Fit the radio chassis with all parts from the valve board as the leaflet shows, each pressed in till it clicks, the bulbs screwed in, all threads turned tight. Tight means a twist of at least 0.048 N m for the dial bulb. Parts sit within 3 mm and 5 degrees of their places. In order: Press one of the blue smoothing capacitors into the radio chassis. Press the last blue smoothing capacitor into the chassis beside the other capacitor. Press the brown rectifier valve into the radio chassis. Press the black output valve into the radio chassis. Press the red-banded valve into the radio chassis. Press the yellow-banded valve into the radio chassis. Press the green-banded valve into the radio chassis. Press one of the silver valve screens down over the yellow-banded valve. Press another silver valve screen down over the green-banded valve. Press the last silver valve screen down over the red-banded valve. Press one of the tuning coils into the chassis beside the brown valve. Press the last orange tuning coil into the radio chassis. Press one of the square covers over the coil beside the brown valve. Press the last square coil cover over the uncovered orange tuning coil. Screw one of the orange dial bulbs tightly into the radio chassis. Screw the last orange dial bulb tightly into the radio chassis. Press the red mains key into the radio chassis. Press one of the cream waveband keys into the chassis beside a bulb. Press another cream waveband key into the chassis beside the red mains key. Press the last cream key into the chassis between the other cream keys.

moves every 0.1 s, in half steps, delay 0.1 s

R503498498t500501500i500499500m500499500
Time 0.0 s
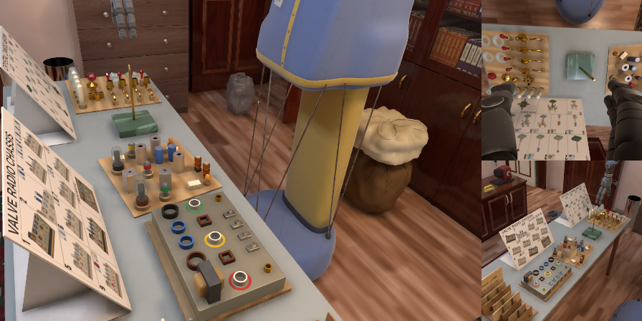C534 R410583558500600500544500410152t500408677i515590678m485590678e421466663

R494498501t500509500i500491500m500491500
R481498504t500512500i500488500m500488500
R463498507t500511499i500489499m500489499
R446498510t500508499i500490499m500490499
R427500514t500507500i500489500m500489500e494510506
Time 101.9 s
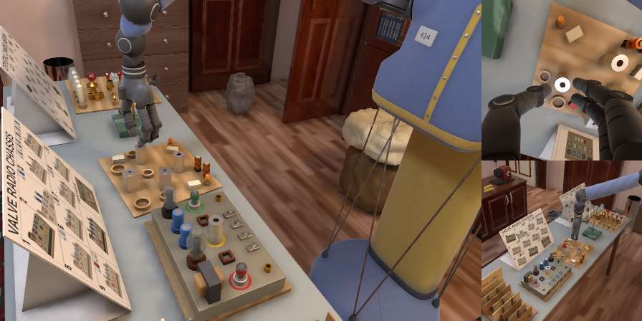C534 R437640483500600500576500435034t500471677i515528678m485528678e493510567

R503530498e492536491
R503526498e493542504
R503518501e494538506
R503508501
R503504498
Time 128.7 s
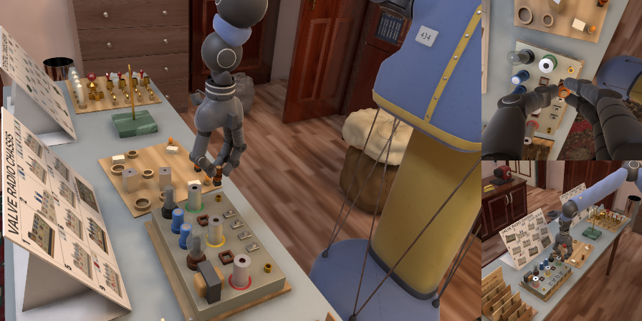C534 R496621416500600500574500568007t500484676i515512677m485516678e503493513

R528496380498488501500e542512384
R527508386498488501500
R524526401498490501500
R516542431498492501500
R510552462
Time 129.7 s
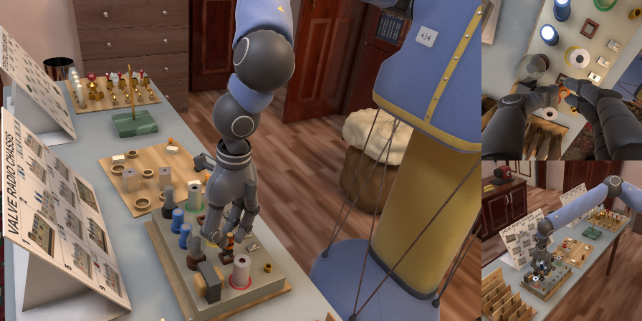C534 R502634382500600500565500576007t500484676i515512677m485516678e513505483

hold
hold
R500502500501508497500
R497506499503514494500
R499508498501512495500
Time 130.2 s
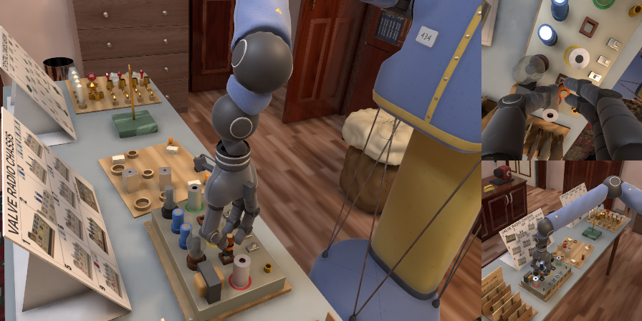C534 R502636382503600501569497573007t500484676i515512677m485516678e513508483

R502506499
R503502501
R503502501
R504506500
R503506498
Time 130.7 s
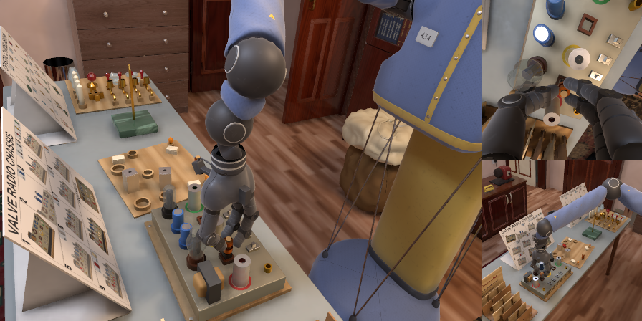C534 R502638382504600501570497571007t500484676i515512677m485516678e512509483

R502502499
hold
hold
hold
R502504499503500498500t500521490i500486494m500481492
R501510497507500496500t500527486i500481492m500476489
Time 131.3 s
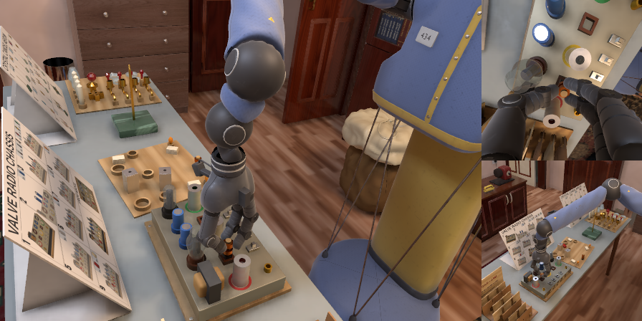C534 R502638382504600501570497571007t500484676i515512677m485516678e512510483

R502514496t500527485i500480491m500475488
R503514498502498499500
R503516501
R503520501500500500500
hold
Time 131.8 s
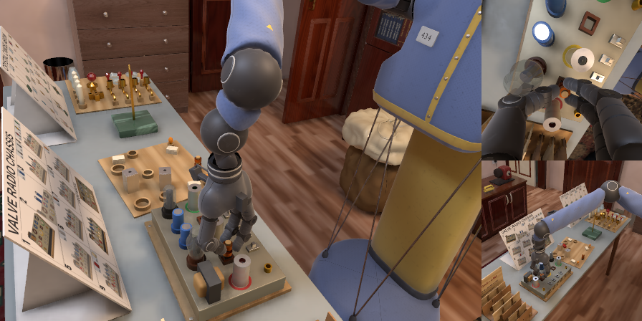C534 R501640382506600503570493571005t500486674i515512677m485516677e514512479

Rt500526486i500479490m500476490
R504510500
R504502500
R504496500
R504492500
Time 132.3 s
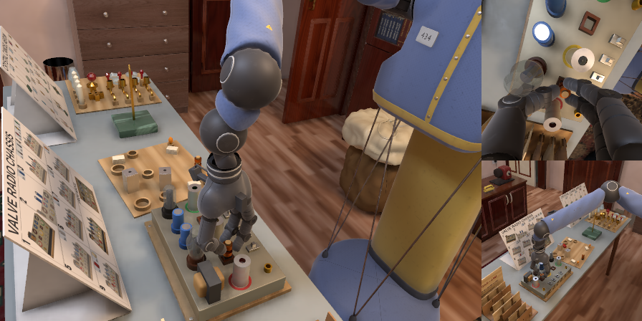C534 R501640382506600504570493571005t500486674i515512677m485516678e514512479

R504492500
R504492500
hold
R504492500
Rt500520490i500484493m500481492
Rt500507497i500494498m500494498
Rt500499500i500501500m500501500
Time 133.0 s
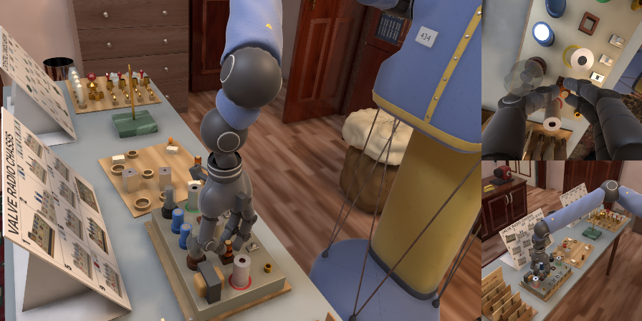C534 R501640382506600503570493571006t500486675i515512677m485516678e513511480

Rt500498500i500502500m500502500
Ri500502500m500502500
Ri500501499
hold
Ri500500499
R502496499t500500499
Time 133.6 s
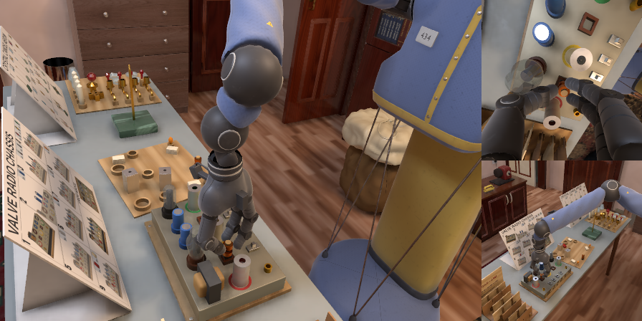C534 R502639382506600503570493571012t500483675i515515677m485519678e513511480

R503486501e506492494
R504470500
R503450498t500501500
R500438504t500499501i500503501
R493444536t500498502i500504501
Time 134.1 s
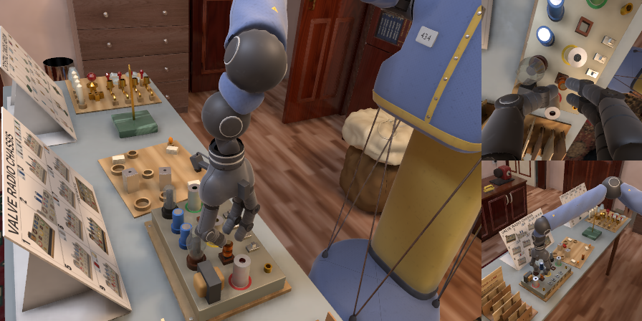C534 R502629382506600503570494571012t500483675i515515677m485519678e514504482

R485458571500498500500t500497502
R476474599498496501500
R472490613499496503500
R471500618501496502500t500499500e463484600
R474504619500494500500e467486599
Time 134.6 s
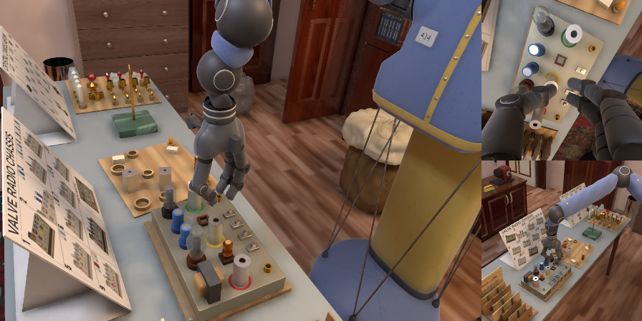C534 R495624409504600502568496574016t500480677i515519678m485519678e504496508

R473504617500494500500t500499500i500501500e470490605
R474506616501496502500e474496603
R473510617499496503500e479496604
R472512615
R473514617501496502500
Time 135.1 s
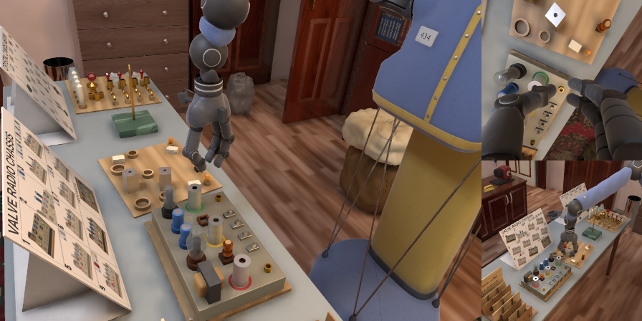C534 R487627442502600501565498576018t500479677i515519678m485519678e498493539

R474518616501494502500
R477522605e487530602
R478524595498498501500e486546600
R484530576499496503500e491540577
R487532558
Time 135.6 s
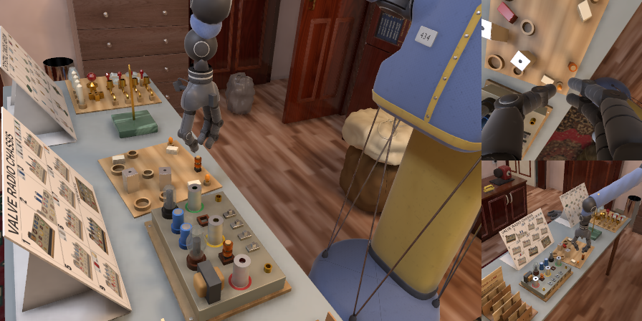C534 R480634470500600499561501579018t500479677i515520678m485519678e495500567

R495528531
R499522514
R500512504
R501502502
hold
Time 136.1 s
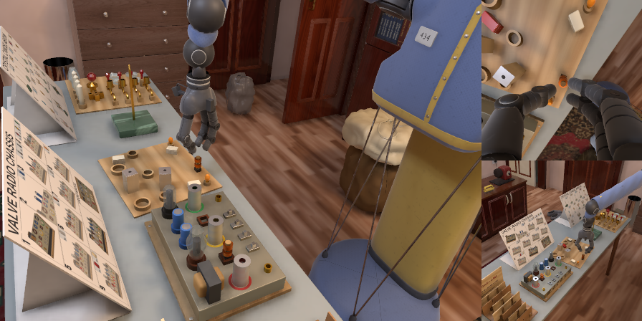C534 R479640475500600500561500579018t500479677i515520678m485519678e495503570

hold
R502510499500496500500t500498500i500502500m500502500
R503526498501494502500
R504532500501496502500m500502500
R504530500
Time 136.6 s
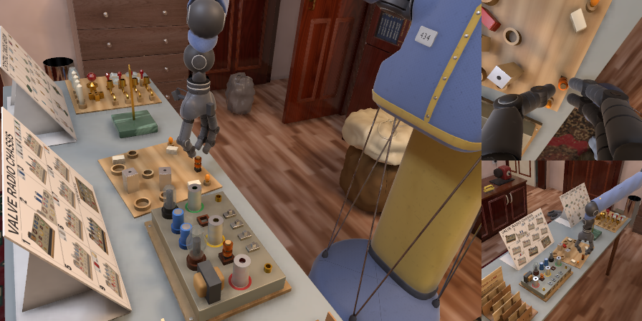C534 R479645475499600501559500581021t500477677i515521678m485521678e494506569

R502526499
R502518499e493530504
R502510499e494532513
R503506501e494530510
Re497518506
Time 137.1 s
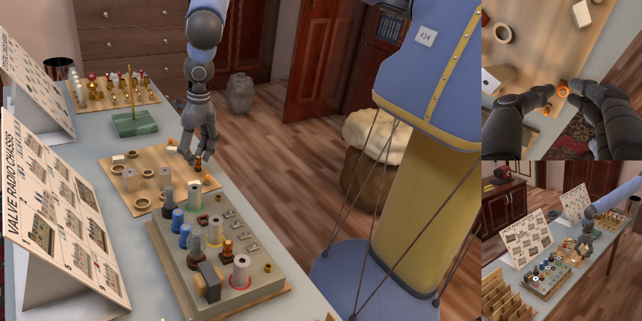C534 R479650475499600500559500581022t500477677i515521678m485521678e492513570

hold
hold
hold
Rt500505500i500496500m500495500
hold
Rt500505500i500496500m500495500
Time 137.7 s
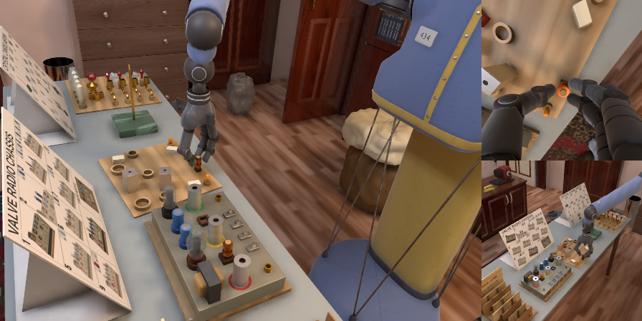C534 R479650475499600500559500581015t500481677i515519678m485518678e492513570

Rt500505500i500496500m500495500
Rt500499500i500496500m500499500
Ri500496500
Rt500499499i500495500m500500499
Rt500502499i500501500m500498499
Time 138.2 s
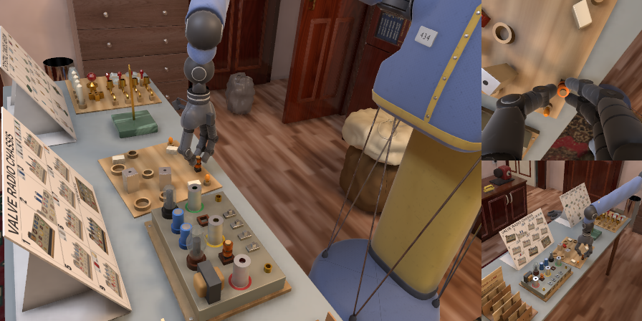C534 R479650475499600500559500581013t500480677i515514678m485517678e492513570

Rt500508498i500498499m500494498
Rt500511497i500495498m500492498
R503490498t500511496i500493497m500491497
R503478498i500492497m500490497
R503460494t500510496i500492497
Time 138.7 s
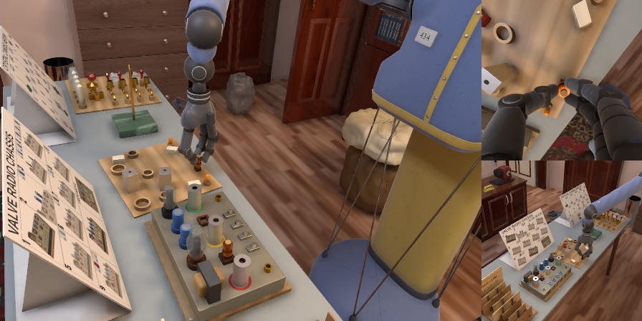C534 R479649475499600500559500581009t500484676i515514678m485516678e492513570

R504444484m500490496
R509434463
R513432437500502500500
R515434413e504468426
R517440393500504500500e505470405
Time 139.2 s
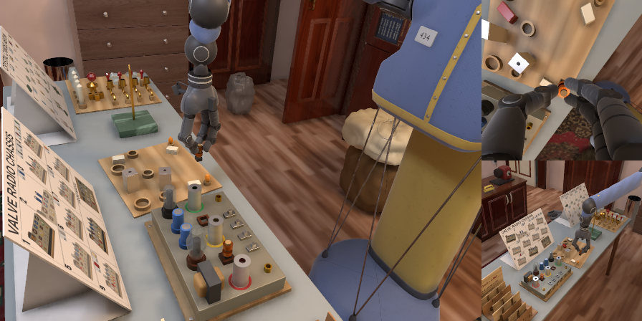C534 R481632461499600500559501580008t500484676i515513678m485515678e494503560

R521452384502504499500e505484396
R521460380500504500500e508490389
R522470377500504500500e513494389
R523476374500504500500e517502384
R520492382500504500500i500492497m500489496e518514391
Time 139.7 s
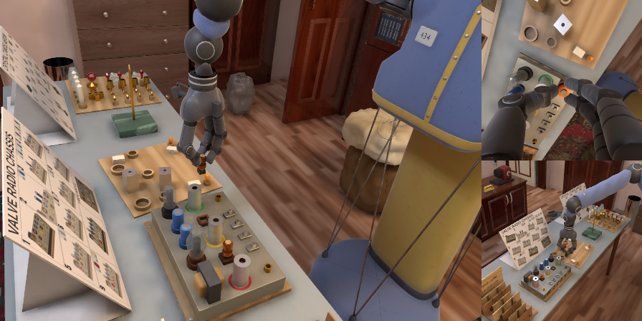C534 R486622428500600501563499578008t500484676i515513678m485515678e497500529

R518510391498504501500i500493497m500490496e518524398
R516530415t500511496i500492497m500489496e513532419
R511546450t500510496
R506550478t500512495i500491496m500488495
R501538495t500513494i500490496m500487495
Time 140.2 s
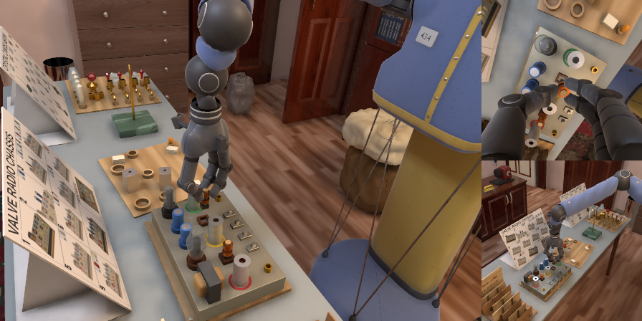C534 R488631409500600501564499577008t500484676i515513677m485515678e500507510

R503522501t500512495i500491496m500488495
Rt500509497i500493498m500490497
hold
Rm500490496
Rt500510496
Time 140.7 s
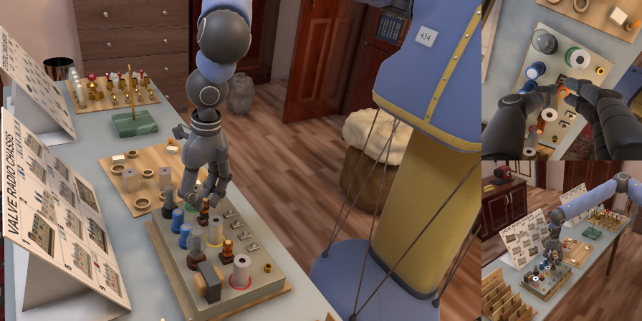C534 R488635409500600500564500577008t500483677i515513678m485515678e500509510

R502500499501500497500
R501504497503498494500
R502506496
R502506496
R503504498
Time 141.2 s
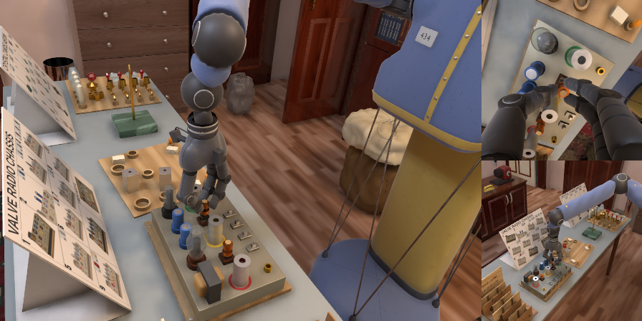C534 R488636408503600501563497577008t500483677i515513678m485515678e500511508

R504502500
R503504501
R502506499
R502506499i500493497m500490496
R503506498502500499500t500512495i500492496m500488495
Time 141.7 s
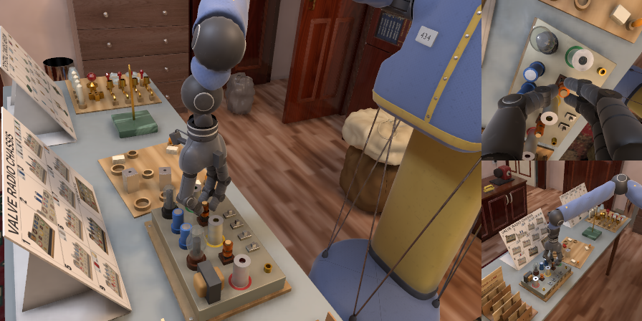C534 R488637408503600501563497577008t500484676i515513678m485515678e500511508

Rt500513495i500490496m500487495
hold
R503504501t500513495
R503500501
R503494501
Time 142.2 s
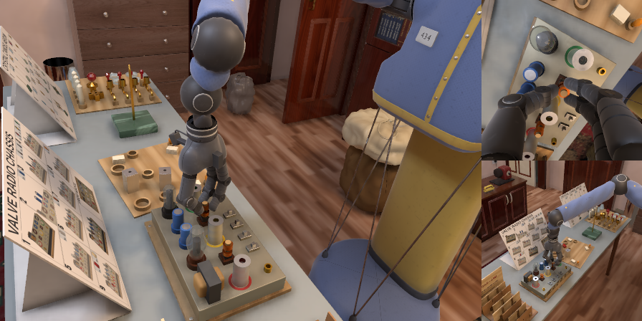C534 R488637408503600502563496577007t500484676i515513677m485515678e500512508

R503490501
R503486498t500511496i500492497m500488496
R503486498t500509497i500494498m500490497
hold
Rt500510496m500490496
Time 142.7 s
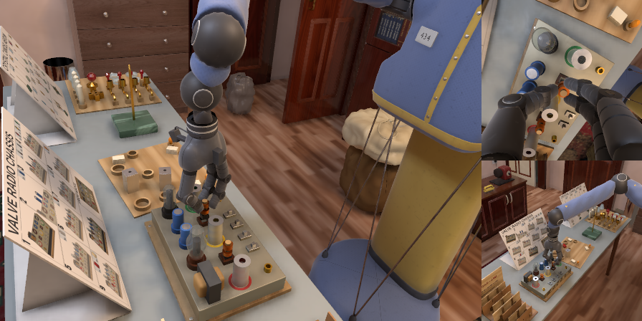C534 R488635408503600502563497577008t500483677i515513677m485515678e500510508

hold
hold
R503500501
R503502501499498503500
R503502501
R503502501
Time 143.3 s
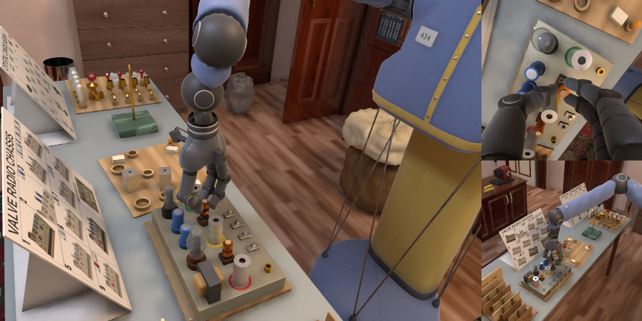C534 R488636408502600502563497578008t500483676i515513678m485515678e500510508

R503504501
R503506498
R503506498
R502506499
hold
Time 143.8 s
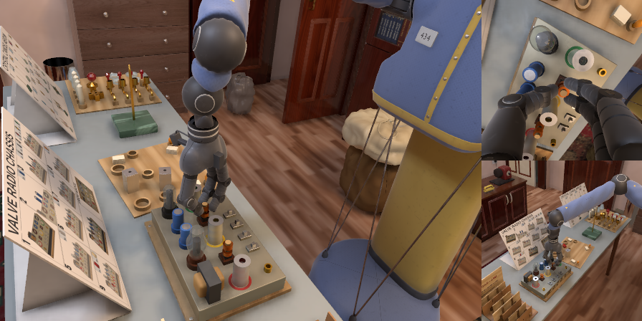C534 R488638408502600502563497578008t500483676i515513678m485515678e500512508

hold
R504496500
hold
hold
hold
R502502499503500498500t500515494i500489496m500486494
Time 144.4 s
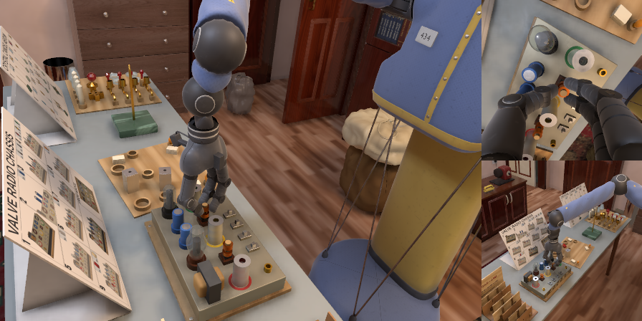C534 R488638409502600502563497578008t500483676i515513678m485515678e500512508

R501508497504500495500t500520491i500485494m500482492
R502512496
R502514499502500499500t500521490i500485493m500481491
R503518501t500523489i500483492m500479491
R503520501t500526487i500481491m500477489
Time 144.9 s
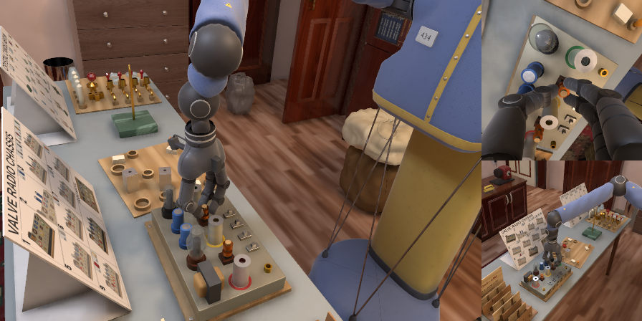C534 R488640408504600504563494578006t500484676i515512677m485514677e500514505

R503518501t500529484i500478490m500476489
R503516501
R503510501
R504502502
R504496502
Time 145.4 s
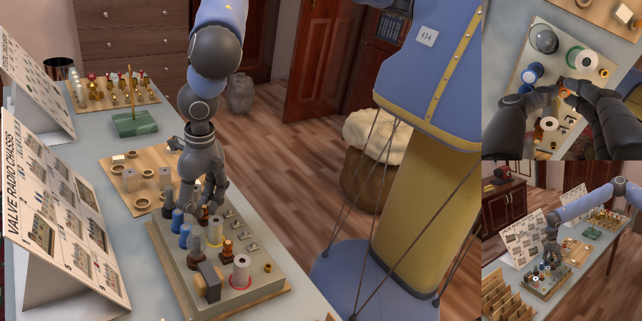C534 R488640408505600504563494578005t500485675i515512677m485514677e500514505

R503490501
hold
hold
Rt500522489i500483492m500481492
Rt500508497i500494498m500493498
Rt500499500i500501500m500501500
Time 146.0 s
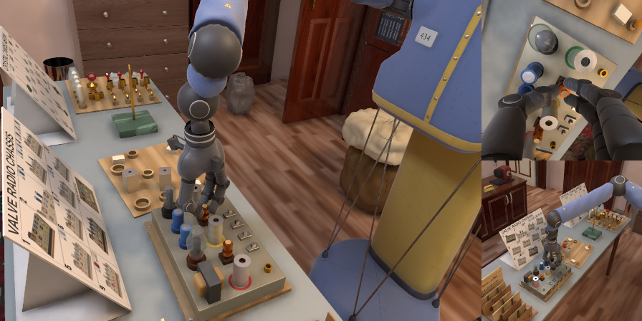C534 R488640408505600504563494578006t500485675i515512677m485515678e500513506

Rt500498500i500502500m500502500
Rt500497499i500503499m500503499
Rt500497499i500504499m500503499
Rt500495500i500506500m500504499
Rt500497501i500507501m500504500
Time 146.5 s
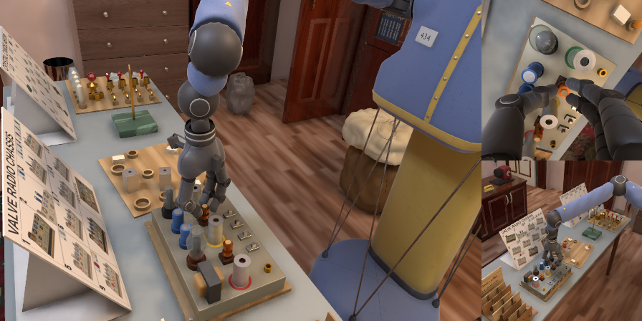C534 R488639408505600504563494578015t500481675i515517677m485519678e500513506

R503496498t500498501i500504501m500502500
R504486500t500499501
R503474501
R501458502e506474499
R496444505
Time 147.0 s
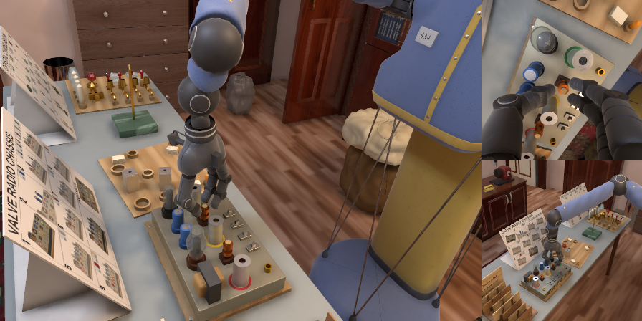C534 R488635408505600504563494578022t500477677i515522678m485522678e501509506

R475440521501504502500
R451448539499508503500
R431466556498510501500
R414486568498512501500
R410504572499514503500
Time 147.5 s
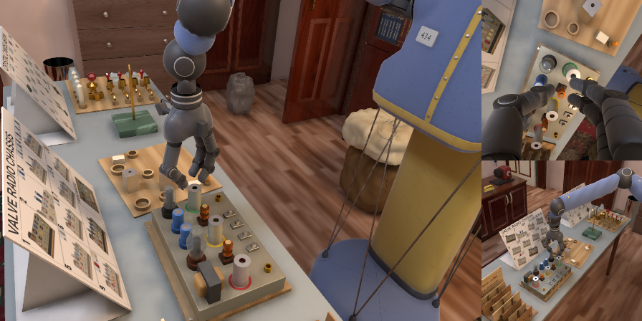C534 R475623419504600503568496574022t500477677i515522678m485522678e498503519

R413514570499514503500
R412518569498514504500e485518546
R415520569498512504500
R421520564499512505500
R432524555500510504500
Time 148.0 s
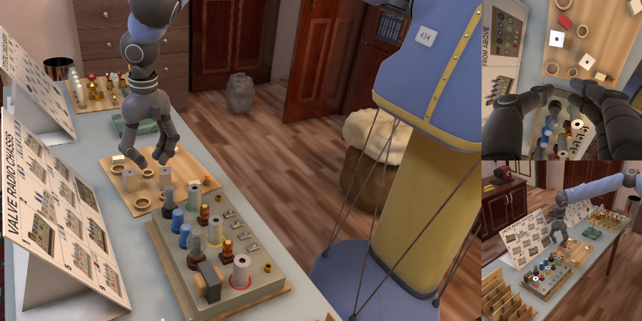C534 R452627437502600501576498565022t500477677i515522678m485522678e495506531

R445526545499508503500
R460524535499506503500
R474520524499504503500
R486518512
R498510504501502502500
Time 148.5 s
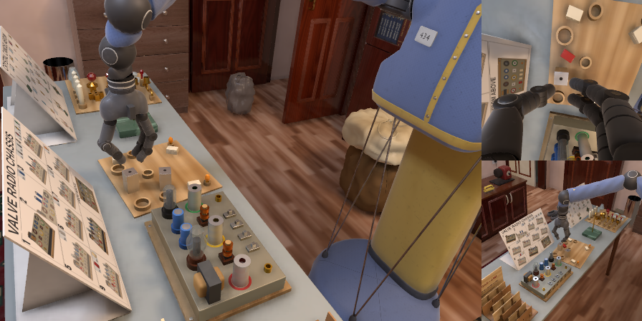C534 R437635449500600500580500560022t500477677i515522678m485522678e492513538

hold
hold
hold
R503502501t500491500i500508500m500508500
R503508501501502502500m500509500
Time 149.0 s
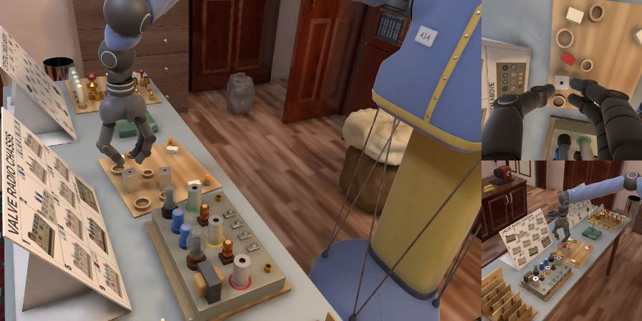C534 R437636450500600500581500559022t500477677i515522678m485522678e492513538

R503514498i500507500
R503520498
R503524501
R503524501
R504522500
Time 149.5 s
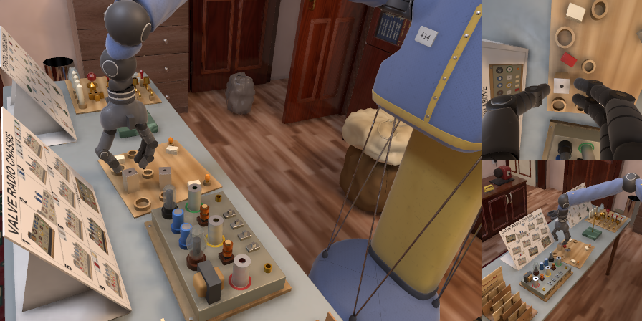C534 R437642450499600501581500558039t500469677i515530678m485530678e492516537

R503518498e499514491
R502510499
R502504499
hold
hold
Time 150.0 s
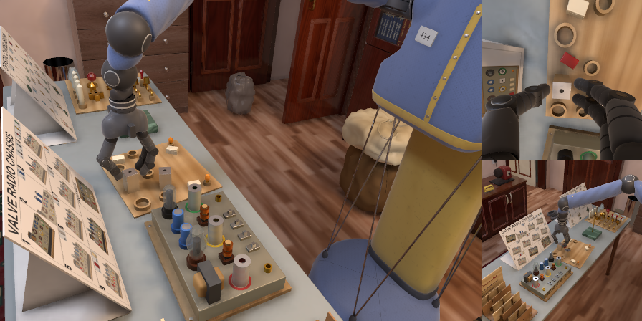C534 R437647450499600501581500558039t500469677i515530678m485531678e492519536

hold
Rt500505500i500495500m500496500
hold
Rt500505500i500495500m500496500
Rt500505500i500495500m500496500
Rt500501500i500498500m500496500
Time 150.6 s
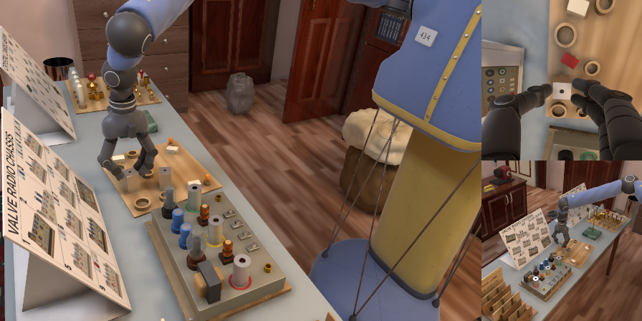C534 R437647450499600501581500558030t500474677i515526678m485527678e492519536

Rm500501500
Rt500512496i500490497m500492498
Rt500524490i500481493m500484494
Rt500532485i500475490m500476491
Rt500530486
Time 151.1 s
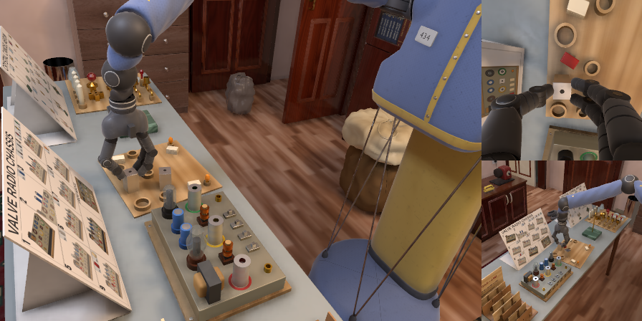C534 R437647450499600501581500558026t500476676i515524678m485525677e492519536

R504488500i500475490m500476491
R504476500
R502460499
R502444499
R509428495500496500500
